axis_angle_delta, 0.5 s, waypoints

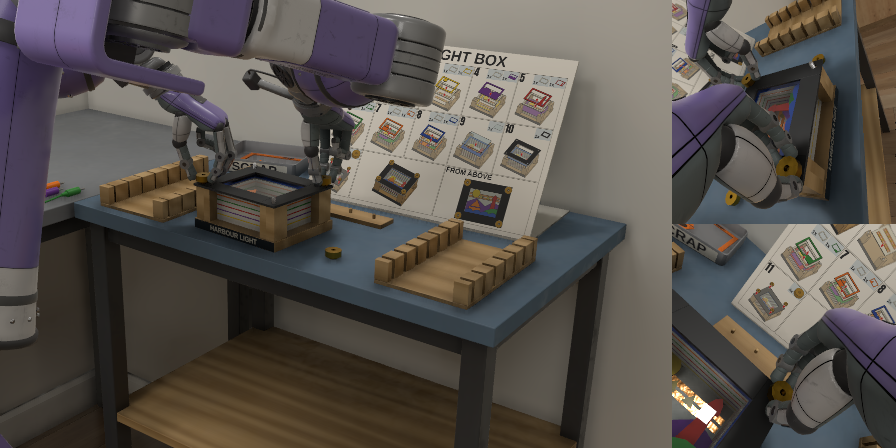R 586 5 90, -1 -1 -100, 98 18 -1, 17, tips 15 32 124, 24 63 124, 6 64 125, -10 41 59. L 476 157 91, 1 1 -100, -52 86 0, 17, tips 16 -32 124, 24 -64 126, 6 -64 125, -10 -40 59. Base. Camera -526 -816 503, 77 55 -34, 59 -81 2

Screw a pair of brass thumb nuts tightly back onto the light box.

right position: 0.0 -0.1 0.0; rotation: -0.01 -0.01 -1.00 50.5; gripper: 0.3; thumb: 0.0 0.2 0.0; index: 0.0 0.0 0.0; middle: 0.0 -0.1 0.0; ring: 0.0 0.1 -0.2
left position: 0.0 -0.1 0.0; rotation: 0.00 0.00 -1.00 50.5; gripper: 0.3; thumb: 0.0 -0.1 0.0; index: 0.0 0.0 -0.1; middle: 0.0 0.0 -0.1; ring: 0.0 -0.1 -0.2
base: 0.0 0.0 0.0
